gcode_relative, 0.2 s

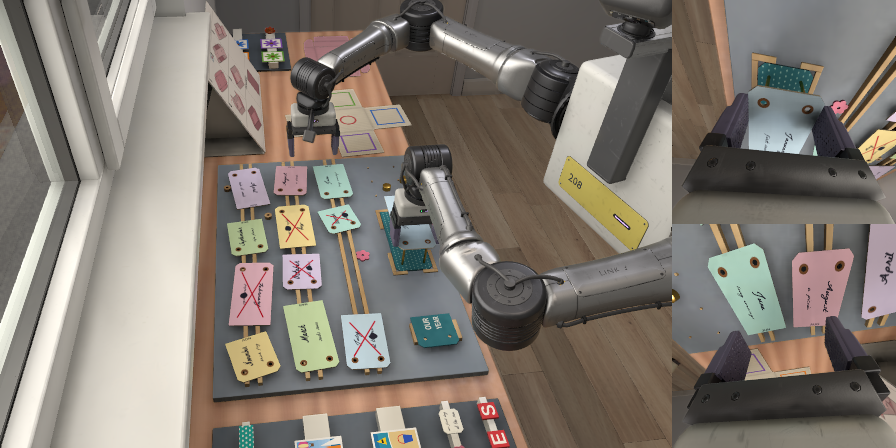R 456 -490 114, 0 0 -100, 97 -25 0, 88. L 357 -166 88, 1 0 -100, 97 -26 1, 75. Base. Camera 862 577 894, -30 -68 -66, -92 38 3

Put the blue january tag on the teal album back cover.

T2 G91 G1 X-0.2 Y-0.1 Z-2.8 A0.0 B0.0 C0.0 S70.0
